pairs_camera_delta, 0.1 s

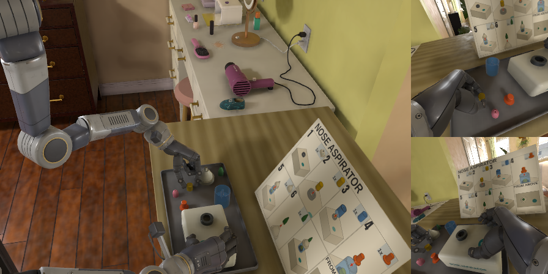R 11 239 924, 5 -9 99, 98 -17 -7, 70, tips 14 4 124, 21 90 125, 4 89 125, -12 90 121, -25 93 108. L -48 139 1137, 8 98 20, -98 12 -16, 8, tips 15 -31 125, 15 -63 126, 6 -44 74, -10 -40 66, -21 -39 59. Base. Camera 861, 1 -77 -64

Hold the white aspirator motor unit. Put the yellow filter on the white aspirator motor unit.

R: position x=+0 y=+2 z=+2 rotation rx=+0.0 ry=-0.4 rz=+0.4 grip=+1 thumb thumb_x=+0 thumb_y=+0 thumb_z=+0 index index_x=+0 index_y=+0 index_z=+0 middle middle_x=+0 middle_y=+0 middle_z=+0 ring ring_x=-1 ring_y=+0 ring_z=+0 little little_x=-4 little_y=-1 little_z=+1 | L: position x=+0 y=+0 z=+0 rotation rx=+0.0 ry=-0.1 rz=+0.0 grip=-8 thumb thumb_x=+0 thumb_y=-2 thumb_z=-1 index index_x=+0 index_y=+3 index_z=-1 middle middle_x=+0 middle_y=+0 middle_z=+0 ring ring_x=+0 ring_y=+0 ring_z=+0 little little_x=+0 little_y=+0 little_z=+0 | base forward=+0 left=+0 turn_left=+0.0
